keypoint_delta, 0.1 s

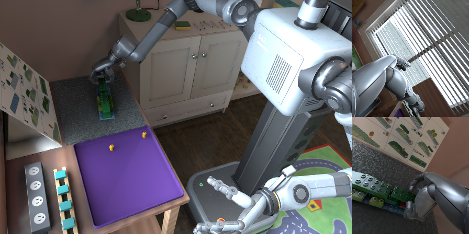R -259 795 1005, -2 100 -4, -100 -2 -8, 14, tips 17 25 107, 26 66 110, 6 44 66, -13 42 58. L 129 553 296, -96 -2 27, 27 -8 96, 96, tips 17 13 122, 29 -106 123, 6 -107 125, -18 -107 121. Base. Camera 849, 7 70 71, 99 -10 0

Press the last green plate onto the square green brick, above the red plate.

R499500500498500497507501498t500501499i500496498m500500500r500499501 L500500500 B500500500
